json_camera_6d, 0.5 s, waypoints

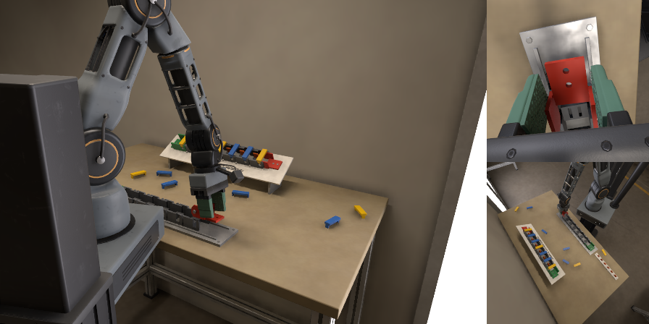R -80 124 915, 11 98 16, -51 19 -84, 45. Base. Camera 489, 3 -95 -33
{"arm": {"position": [-0.080, 0.124, 0.915], "rotation": [0.856, -0.014, -0.517, -0.505, 0.192, -0.841], "gripper": 0.045}, "base": [0.000, 0.000, 0.000]}

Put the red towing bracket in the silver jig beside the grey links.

{"arm": {"position": [-0.078, 0.131, 0.920], "rotation": [0.852, -0.010, -0.523, -0.510, 0.204, -0.835], "gripper": 0.035}, "base": [0.000, 0.000, 0.000]}
